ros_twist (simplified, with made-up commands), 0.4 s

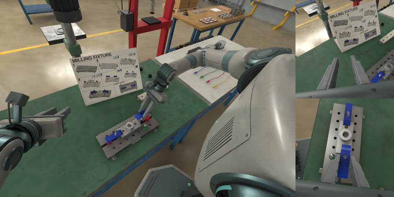R 425 -134 987, 15 39 -91, 94 -35 1, 28. L 593 161 1187, 50 -61 -61, -77 -64 0, 35. Camera 220 255 1603, 29 -60 -75, -84 -54 10

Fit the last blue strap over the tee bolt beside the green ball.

right_twist: {linear: {x: -0.003, y: -0.002, z: -0.011}, angular: {x: 0.00, y: 0.00, z: 0.00}}
right_gripper: {position: 0.000}
left_twist: {linear: {x: 0.000, y: 0.000, z: 0.000}, angular: {x: 0.00, y: 0.00, z: 0.00}}
left_gripper: {position: 0.035}
